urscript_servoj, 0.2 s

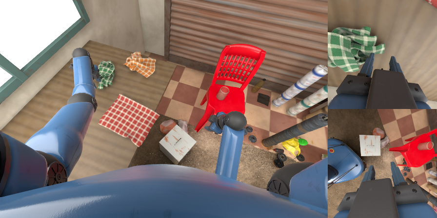R joints 10 -15 130 10 -98 -67, 396 -231 867, 32 12 -94, 83 -51 22, 47. L joints 21 46 45 -5 -88 -125, 650 456 856, 2 10 -100, -97 25 0, 46. Torso joints 671. Base. Camera 95 3 1578, 47 2 -88, 4 -100 0
servoj([0.1714, -0.2541, 2.2684, 0.1746, -1.7061, -1.1669]) # right
rq_move(127) # right
servoj([0.3694, 0.8046, 0.7843, -0.0824, -1.5324, -2.1872]) # left
rq_move(131) # left
set_torso([0.671])
set_base([0.000, 0.000, 0.0000])

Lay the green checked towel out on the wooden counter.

servoj([0.3696, 0.8021, 0.7876, -0.0820, -1.5317, -2.1890]) # left
set_base([0.000, 0.000, -0.0005])
